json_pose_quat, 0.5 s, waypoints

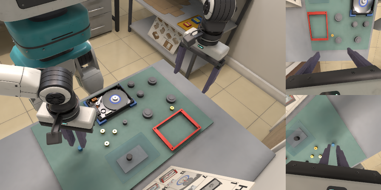R 471 -156 59, 0 0 -100, -75 -66 0, 23. L 548 254 137, 0 0 -100, -100 -7 0, 112. Base. Camera 767 -222 634, -42 46 -78, 66 75 9
{"right": {"position": [0.471, -0.156, 0.059], "rotation": [0.001, 0.911, -0.412, -0.001], "gripper": 0.023}, "left": {"position": [0.548, 0.254, 0.137], "rotation": [0.000, -0.732, 0.682, -0.001], "gripper": 0.112}, "base": [0.000, 0.000, 0.000]}

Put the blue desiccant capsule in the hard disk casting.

{"right": {"position": [0.472, -0.155, 0.032], "rotation": [0.001, 0.912, -0.411, -0.001]}}
